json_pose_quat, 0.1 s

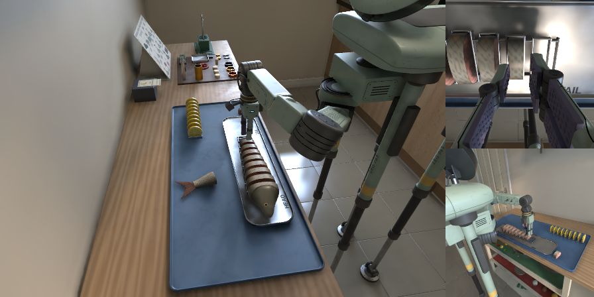R 509 -86 75, 0 0 -100, 0 -100 0, 24. Base. Camera 708 758 700, -9 -77 -63, -99 14 -2
{"arm": {"position": [0.509, -0.086, 0.075], "rotation": [0.001, 1.000, 0.000, 0.002], "gripper": 0.024}, "base": [0.000, 0.000, 0.000]}

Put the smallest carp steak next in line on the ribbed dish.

{"arm": {"position": [0.508, -0.121, 0.094], "rotation": [0.001, 1.000, -0.010, 0.003]}}
